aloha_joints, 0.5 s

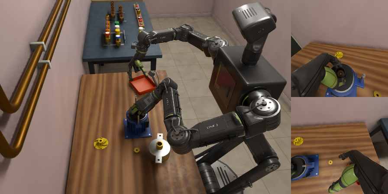R joints 58 74 -52 107 -95 80 -109, 443 -328 982, -22 54 -81, 75 -44 -50, 96, tips 15 -9 124, 24 101 126, 6 103 125, -10 40 66, -21 39 59. L joints 67 1 -85 100 21 -101 133, 471 -119 933, 28 -41 -87, -82 -57 0, 31, tips 15 -23 124, 23 -68 125, 6 -70 125, -10 -40 62, -21 -39 56. Torso joints 432. Base. Camera 552 734 1772, -11 -74 -66, -99 13 2
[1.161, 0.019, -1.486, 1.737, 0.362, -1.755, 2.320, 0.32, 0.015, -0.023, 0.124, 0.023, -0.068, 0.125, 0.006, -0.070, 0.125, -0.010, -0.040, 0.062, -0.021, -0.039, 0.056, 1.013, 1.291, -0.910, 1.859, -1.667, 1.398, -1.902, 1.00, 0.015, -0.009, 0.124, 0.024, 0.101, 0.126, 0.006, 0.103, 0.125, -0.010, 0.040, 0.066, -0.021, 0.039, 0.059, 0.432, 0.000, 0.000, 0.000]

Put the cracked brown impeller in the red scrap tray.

[1.230, 0.014, -1.398, 1.782, 0.435, -1.837, 2.275, 0.17, 0.017, -0.041, 0.119, 0.022, -0.058, 0.122, 0.005, -0.061, 0.122, -0.010, -0.040, 0.058, -0.021, -0.040, 0.052, 1.032, 1.220, -0.925, 1.934, -1.766, 1.399, -1.933, 0.99, 0.015, -0.009, 0.124, 0.024, 0.103, 0.126, 0.006, 0.103, 0.125, -0.010, 0.040, 0.065, -0.021, 0.039, 0.059, 0.431, 0.000, 0.000, 0.000]
